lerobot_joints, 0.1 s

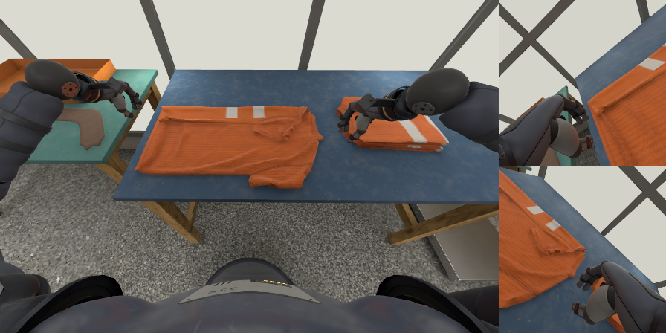R joints 83 74 -76 124 65 -70 47, 497 -286 948, 0 0 -100, 99 11 0, 26, tips 15 27 124, 24 68 126, 6 68 125, -10 40 66, -21 39 59. L joints 46 62 -31 104 53 -71 28, 597 373 950, 16 0 -99, -99 1 -16, 27, tips 15 -26 124, 24 -68 126, 6 -68 125, -10 -41 66, -21 -39 59. Torso joints 615. Base. Head 0 55. Camera 123 0 1316, 57 0 -82, 0 -100 0
{"right_j1.pos": 82.5, "right_j2.pos": 73.6, "right_j3.pos": -76.0, "right_j4.pos": 124.0, "right_j5.pos": 65.5, "right_j6.pos": -70.4, "right_j7.pos": 47.4, "right_grip.pos": 27, "right_thumb_x.pos": 15.1, "right_thumb_y.pos": 26.7, "right_thumb_z.pos": 124.2, "right_index_x.pos": 23.7, "right_index_y.pos": 67.7, "right_index_z.pos": 125.8, "right_middle_x.pos": 6.2, "right_middle_y.pos": 67.8, "right_middle_z.pos": 125.2, "right_ring_x.pos": -9.9, "right_ring_y.pos": 40.2, "right_ring_z.pos": 65.8, "right_little_x.pos": -21.2, "right_little_y.pos": 39.3, "right_little_z.pos": 59.2, "left_j1.pos": 46.3, "left_j2.pos": 62.2, "left_j3.pos": -31.1, "left_j4.pos": 104.3, "left_j5.pos": 53.5, "left_j6.pos": -70.7, "left_j7.pos": 28.3, "left_grip.pos": 28, "left_thumb_x.pos": 15.0, "left_thumb_y.pos": -26.1, "left_thumb_z.pos": 124.2, "left_index_x.pos": 23.7, "left_index_y.pos": -68.1, "left_index_z.pos": 125.8, "left_middle_x.pos": 6.4, "left_middle_y.pos": -67.7, "left_middle_z.pos": 125.3, "left_ring_x.pos": -9.9, "left_ring_y.pos": -40.5, "left_ring_z.pos": 65.7, "left_little_x.pos": -21.0, "left_little_y.pos": -39.4, "left_little_z.pos": 59.3, "t1.pos": 615.1, "forward.pos": 0.0, "left.pos": 0.0, "turn_left.pos": 0.0, "pan.pos": 0.0, "tilt.pos": 55.1}

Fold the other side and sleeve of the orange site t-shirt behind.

{"right_j1.pos": 83.5, "right_j2.pos": 73.0, "right_j3.pos": -79.1, "right_j4.pos": 129.1, "right_j5.pos": 63.9, "right_j6.pos": -69.3, "right_j7.pos": 49.8, "right_grip.pos": 41, "right_thumb_x.pos": 15.2, "right_thumb_y.pos": 19.5, "right_thumb_z.pos": 124.1, "right_index_x.pos": 23.6, "right_index_y.pos": 74.6, "right_index_z.pos": 125.7, "right_middle_x.pos": 6.2, "right_middle_y.pos": 74.7, "right_middle_z.pos": 125.1, "right_ring_x.pos": -9.9, "right_ring_y.pos": 40.1, "right_ring_z.pos": 65.8, "right_little_x.pos": -20.9, "right_little_y.pos": 39.3, "right_little_z.pos": 59.2, "left_j1.pos": 42.5, "left_j2.pos": 66.1, "left_j3.pos": -30.2, "left_j4.pos": 109.9, "left_j5.pos": 55.3, "left_j6.pos": -71.9, "left_j7.pos": 31.6, "left_grip.pos": 37, "left_thumb_x.pos": 15.1, "left_thumb_y.pos": -21.5, "left_thumb_z.pos": 124.2, "left_index_x.pos": 23.7, "left_index_y.pos": -72.5, "left_index_z.pos": 125.7, "left_middle_x.pos": 5.8, "left_middle_y.pos": -72.1, "left_middle_z.pos": 125.2, "left_ring_x.pos": -9.9, "left_ring_y.pos": -40.5, "left_ring_z.pos": 65.5, "left_little_x.pos": -21.6, "left_little_y.pos": -39.4, "left_little_z.pos": 59.6, "t1.pos": 615.4, "forward.pos": -0.2, "left.pos": 0.0, "turn_left.pos": 0.0, "pan.pos": -0.1, "tilt.pos": 55.1}
